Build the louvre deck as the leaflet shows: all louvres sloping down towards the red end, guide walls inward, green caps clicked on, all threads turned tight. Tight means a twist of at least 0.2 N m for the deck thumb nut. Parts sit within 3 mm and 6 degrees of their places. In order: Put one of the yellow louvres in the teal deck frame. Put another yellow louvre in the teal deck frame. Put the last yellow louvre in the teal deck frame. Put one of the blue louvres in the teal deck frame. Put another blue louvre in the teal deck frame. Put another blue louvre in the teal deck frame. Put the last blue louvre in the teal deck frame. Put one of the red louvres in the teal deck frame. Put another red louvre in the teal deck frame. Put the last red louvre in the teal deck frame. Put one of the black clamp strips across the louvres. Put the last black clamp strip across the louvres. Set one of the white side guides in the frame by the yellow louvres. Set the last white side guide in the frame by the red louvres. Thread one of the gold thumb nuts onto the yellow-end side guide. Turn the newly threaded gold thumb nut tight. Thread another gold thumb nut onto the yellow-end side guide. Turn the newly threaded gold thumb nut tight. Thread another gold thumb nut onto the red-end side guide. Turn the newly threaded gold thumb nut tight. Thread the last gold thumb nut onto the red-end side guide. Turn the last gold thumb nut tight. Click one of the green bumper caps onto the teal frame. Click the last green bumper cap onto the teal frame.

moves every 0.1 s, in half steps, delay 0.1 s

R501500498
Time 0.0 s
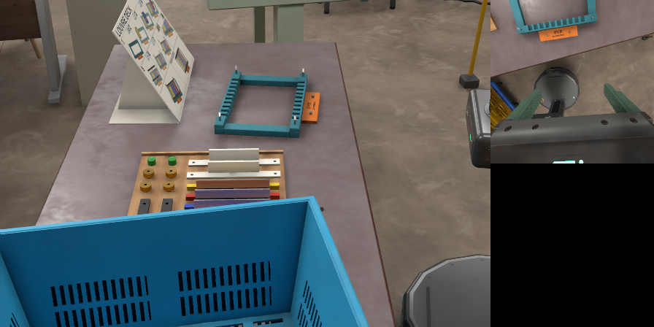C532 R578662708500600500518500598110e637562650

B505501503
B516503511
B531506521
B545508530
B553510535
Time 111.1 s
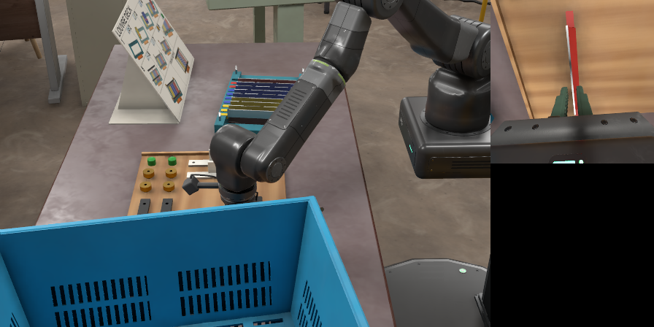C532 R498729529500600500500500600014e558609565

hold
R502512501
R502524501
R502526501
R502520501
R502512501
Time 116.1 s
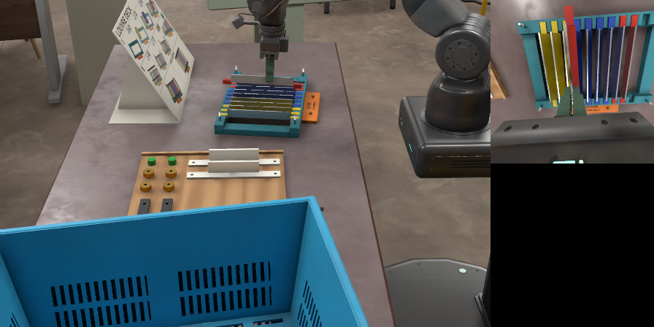C532 R516715695496600500511500599002e561583657

R513498604500502500500
R514502597
R510508584502502501500
R509516569
R508526550
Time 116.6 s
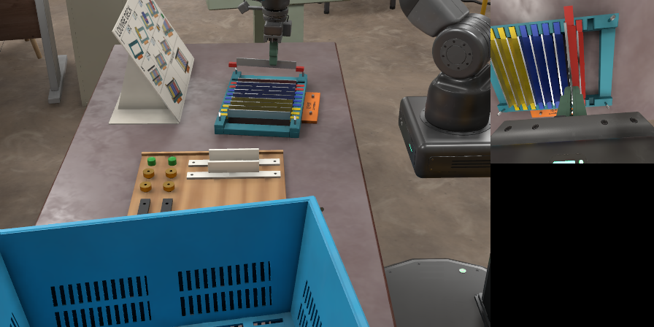C532 R519716722496600500513501599002e562589673

R507534535
R503538520
R502536507
R500520500
R502506497
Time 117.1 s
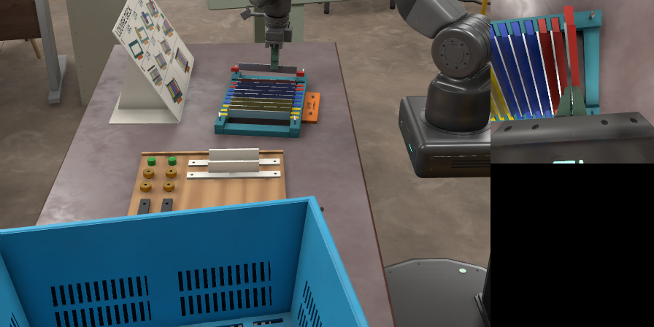C532 R520725731496600500513500599002e559597681

hold
hold
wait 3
R501496496
hold
hold
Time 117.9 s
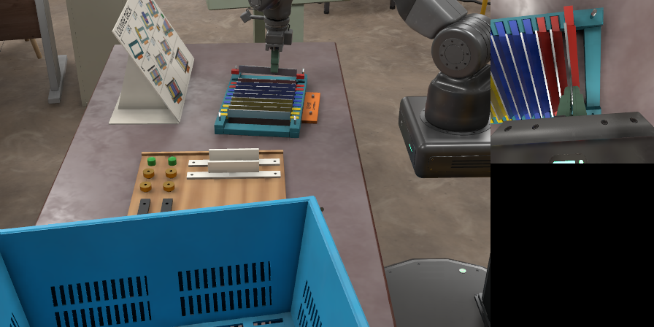C532 R520726730496600500513500599002e558597681

hold
R501508498
R503518500
R503518500
R503510500
R504508498
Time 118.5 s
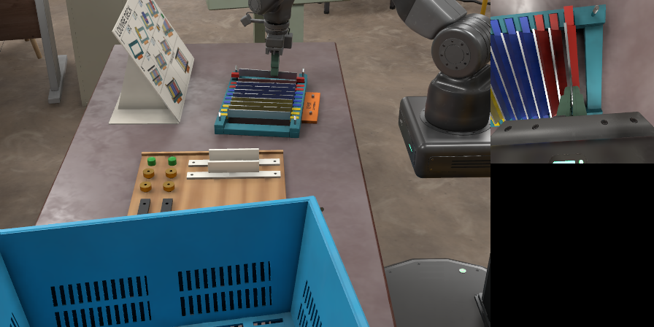C532 R520729731496600500513500599002e557599682

R505508496
R502510497501500496500
R501512498500500493500
R501508498499500494500
hold
